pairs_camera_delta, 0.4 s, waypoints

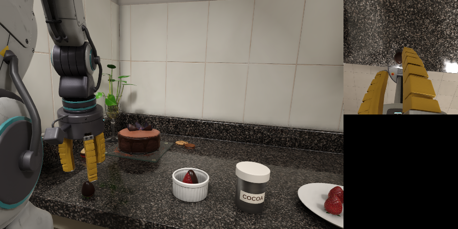R -192 124 505, -4 93 36, 100 1 8, 56. Camera 297, 3 -98 -19

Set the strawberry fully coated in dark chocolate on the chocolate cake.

position x=-3 y=+3 z=+1 rotation rx=+0.0 ry=+0.0 rz=+0.2 grip=-1
